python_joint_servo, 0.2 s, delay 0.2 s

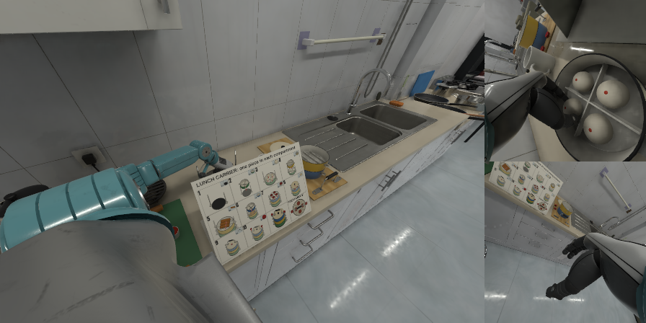R joints 90 76 -74 93 113 -73 -40, 463 -384 324, 0 0 -100, 57 82 0, 78, tips 15 0 124, 24 93 126, 6 93 126. L joints 1 57 1 79 66 -49 -47, 422 571 39, 2 31 -95, -89 43 12, 20, tips 15 -22 124, 15 -70 125, 6 -44 67. Torso joints 375. Base. Head 49 40. Camera 102 64 628, 50 58 -64, 75 -66 0
right.servo_j([1.577, 1.334, -1.296, 1.620, 1.971, -1.273, -0.698])
right.gripper.move(0.078)
right.move_thumb(0.015, 0.000, 0.124)
right.move_index(0.024, 0.093, 0.126)
right.move_middle(0.006, 0.093, 0.126)
left.servo_j([0.020, 0.996, 0.024, 1.370, 1.158, -0.853, -0.813])
left.gripper.move(0.020)
left.move_thumb(0.015, -0.022, 0.124)
left.move_index(0.015, -0.070, 0.125)
left.move_middle(0.006, -0.044, 0.067)
torso.move(0.375)
base.move(0.000, 0.000, 0.000)
head.move(0.851, 0.699)

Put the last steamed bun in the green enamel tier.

right.move_thumb(0.015, 0.000, 0.125)
right.move_middle(0.006, 0.094, 0.126)
left.servo_j([0.023, 0.989, 0.018, 1.368, 1.150, -0.847, -0.811])
left.gripper.move(0.019)
head.move(0.850, 0.699)
